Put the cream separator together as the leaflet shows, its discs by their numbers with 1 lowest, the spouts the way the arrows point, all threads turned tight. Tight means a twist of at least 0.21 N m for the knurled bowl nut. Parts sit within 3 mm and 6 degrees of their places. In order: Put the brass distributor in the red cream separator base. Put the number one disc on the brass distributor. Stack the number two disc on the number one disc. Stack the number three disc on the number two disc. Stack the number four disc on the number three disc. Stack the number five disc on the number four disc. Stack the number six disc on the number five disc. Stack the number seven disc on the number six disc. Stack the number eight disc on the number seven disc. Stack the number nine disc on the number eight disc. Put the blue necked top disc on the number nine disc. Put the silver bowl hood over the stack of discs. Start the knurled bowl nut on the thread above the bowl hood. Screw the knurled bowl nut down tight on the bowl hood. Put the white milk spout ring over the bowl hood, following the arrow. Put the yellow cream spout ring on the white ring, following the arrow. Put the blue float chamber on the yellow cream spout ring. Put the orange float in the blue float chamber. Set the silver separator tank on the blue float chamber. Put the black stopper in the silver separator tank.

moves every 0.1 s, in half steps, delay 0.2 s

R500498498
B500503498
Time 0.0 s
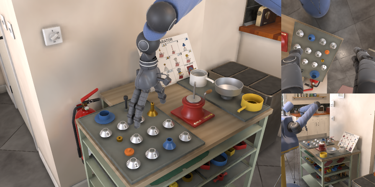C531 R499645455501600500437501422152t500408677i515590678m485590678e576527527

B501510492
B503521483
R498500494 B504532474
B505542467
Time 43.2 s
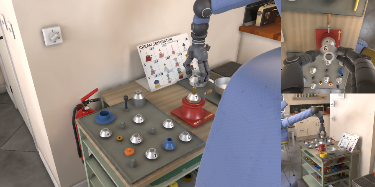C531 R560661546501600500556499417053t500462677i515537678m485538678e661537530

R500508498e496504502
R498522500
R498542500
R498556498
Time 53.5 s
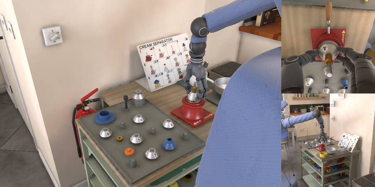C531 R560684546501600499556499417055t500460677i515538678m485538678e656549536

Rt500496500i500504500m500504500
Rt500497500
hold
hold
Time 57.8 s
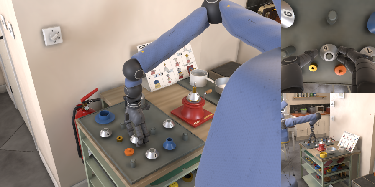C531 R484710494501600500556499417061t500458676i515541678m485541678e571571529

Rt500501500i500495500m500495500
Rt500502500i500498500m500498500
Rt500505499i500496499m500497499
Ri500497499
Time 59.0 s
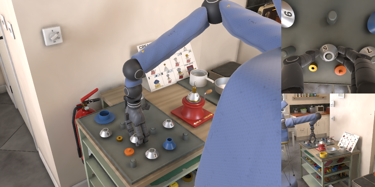C531 R485710494501600500556499417053t500462677i515537678m485537678e572570530

R514444507e526460504
R537432522e551452511
R558428538e575450518
R573434548498498500500e591454521
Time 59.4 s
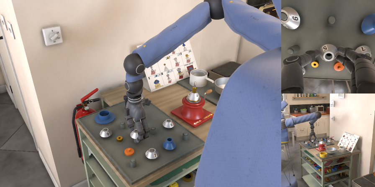C531 R487701495501600500556499417053t500462677i515537678m485537678e577562530

R579442553e597458520
R583450555e597464516
R581450555e595464512
R583450555
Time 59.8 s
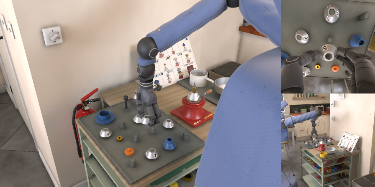C531 R502688506500600499556499417053t500462677i515537678m485537678e598552535

R583452555
R583452555
R583452555e596474498
R583452555e593470491
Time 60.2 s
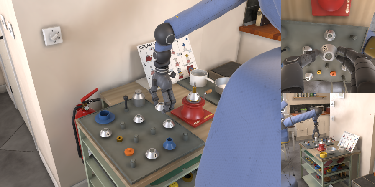C531 R520678518500600499556499417053t500462677i515537678m485537678e620545536

R583452555e593474489
R583450555e591478487
R583452555e587480485
R579454553e581482483
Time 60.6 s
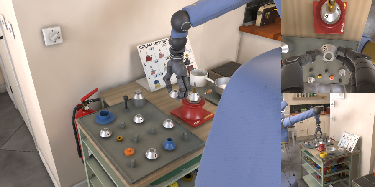C531 R538668531500600499556499417053t500462677i515537678m485537678e641539534

R573458550e573486482
R564472542
R548486533
R531502520
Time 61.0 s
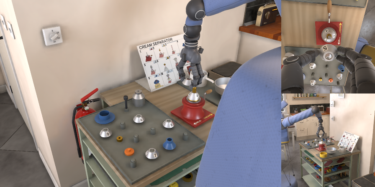C531 R554659542500600499556499417053t500462677i515537678m485537678e657536530

R514510507
R504510500
R500502498502500498500
hold
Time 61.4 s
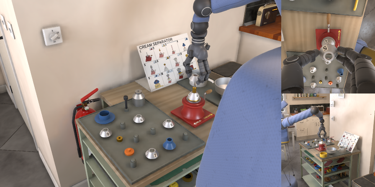C531 R560660546501600499556499417053t500462677i515537678m485537678e661537530

hold
R500510498
R500526498
R500550498
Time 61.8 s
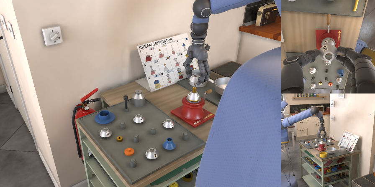C531 R560661547501600499556499417053t500462677i515537678m485537678e660538530

R498562498e493536518
R498560498e491534515
R498548498e495528512
R498538496
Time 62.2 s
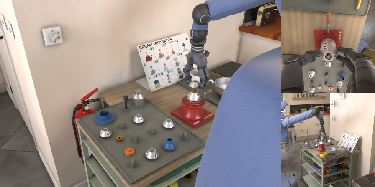C531 R560672547501600499556498417053t500462677i515537678m485537678e658544533

R498532496
R498526498
R498518498t500504499i500497499
R498508498t500501500i500499500m500499500
